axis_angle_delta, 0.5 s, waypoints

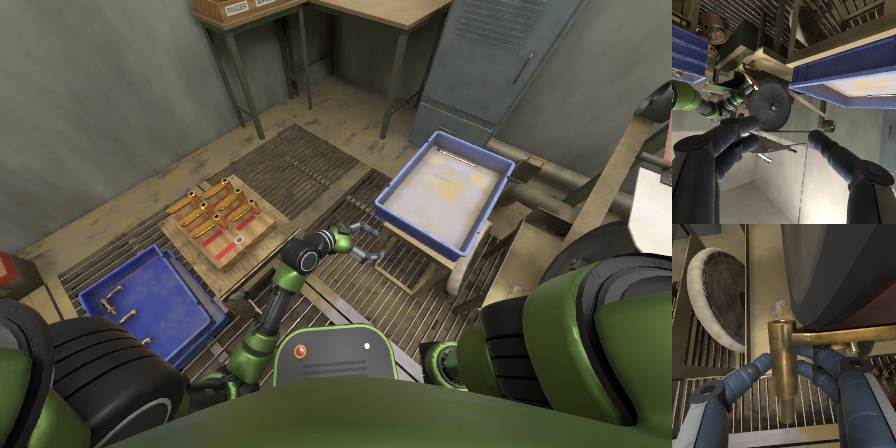R 190 -646 518, 41 -43 -81, -72 -69 1, 20, tips 0 -19 144, 12 19 146, -12 18 146. L 391 -146 691, -5 -94 -35, 100 -5 -3, 51, tips 0 35 146, 12 -34 146, -12 -34 147. Base. Head -4 58. Camera 100 -7 1284, 53 -4 -85, -7 -100 0

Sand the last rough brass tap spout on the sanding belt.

right position: 0.0 0.0 0.2; rotation: -0.93 0.23 0.29 0.6; gripper: 0.5; thumb: 0.0 2.7 -1.2; index: 0.0 -3.0 -1.6; middle: 0.0 -2.4 -1.2
left position: 0.0 0.0 0.0; gripper: 5.1; thumb: 0.0 0.0 0.0; index: 0.0 0.0 0.0; middle: 0.0 0.0 0.0
base: 0.0 0.0 0.0
head: -0.1 0.0
